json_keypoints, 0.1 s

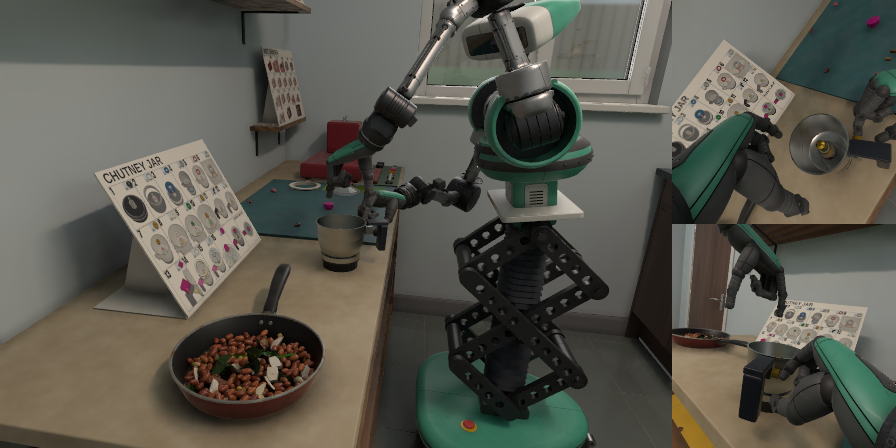R 390 224 881, 25 72 -65, 74 29 60, 11, tips 15 29 124, 15 65 125, 6 44 74, -10 40 66, -21 39 60. L 432 336 983, 1 1 -100, -90 43 -1, 60, tips 15 4 124, 15 -98 125, 7 -43 74, -10 -40 66, -21 -40 60. Base. Camera 300 1293 1244, 15 -94 -32, -98 -17 3
{"right": {"points": [360.3, 137.5, 958.6, 378.8, 219.7, 871.8, 401.5, 228.4, 890.3], "thumb": [15.0, 28.9, 124.1], "index": [15.0, 65.3, 125.4], "middle": [6.4, 43.7, 74.3], "ring": [-9.8, 40.1, 65.8], "little": [-20.9, 39.2, 59.5]}, "left": {"points": [430.7, 335.0, 1103.0, 396.0, 353.6, 982.8, 468.1, 319.3, 983.2], "thumb": [14.7, 4.3, 124.3], "index": [15.0, -97.9, 124.9], "middle": [6.6, -43.3, 73.8], "ring": [-9.8, -40.3, 65.9], "little": [-21.1, -39.5, 59.6]}, "base": [0.0, 0.0, 0.000]}

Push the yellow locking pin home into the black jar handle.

{"right": {"points": [360.3, 137.7, 958.6, 378.8, 219.8, 871.8, 401.5, 228.5, 890.3], "thumb": [14.8, 28.8, 124.1], "index": [14.9, 64.3, 125.5], "middle": [6.3, 43.7, 74.5], "ring": [-9.8, 40.2, 65.4], "little": [-20.6, 39.3, 59.7]}, "left": {"points": [430.7, 334.6, 1103.0, 396.0, 353.3, 982.9, 468.1, 319.2, 983.2], "thumb": [14.7, 5.2, 124.3], "middle": [6.6, -43.1, 73.4], "ring": [-9.8, -40.8, 65.7], "little": [-21.8, -39.6, 59.1]}, "base": [0.1, 0.2, 0.000]}
